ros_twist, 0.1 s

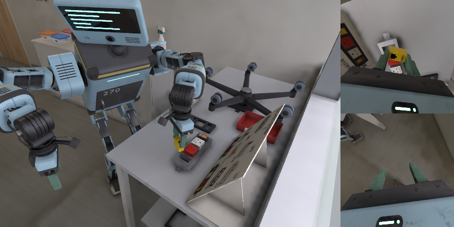R 556 -400 120, 0 -1 -100, 98 -18 0, 65. L 622 32 115, -1 -1 -100, -99 15 1, 44. Base. Camera 1112 -351 681, -67 46 -58, 55 83 2

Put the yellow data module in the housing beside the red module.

right_twist: {linear: {x: 0.000, y: 0.000, z: 0.000}, angular: {x: 0.00, y: 0.00, z: 0.00}}
right_gripper: {position: 0.065}
left_twist: {linear: {x: 0.033, y: 0.012, z: -0.002}, angular: {x: 0.00, y: 0.01, z: 0.78}}
left_gripper: {position: 0.034}
cmd_vel: {linear: {x: 0.000, y: 0.000}, angular: {z: 0.00}}
